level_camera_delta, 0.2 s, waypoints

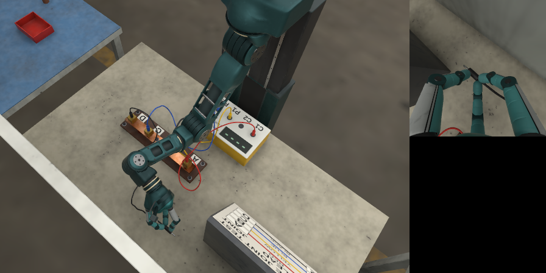R -91 1096 234, 13 84 -53, -83 39 41, 13, tips 0 -25 152, 9 5 150, -8 5 149. Base. Camera 1228, 3 89 46, 100 -4 0

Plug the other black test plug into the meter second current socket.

R480482515496496519487t500500500i488493492m511494493 B500500500
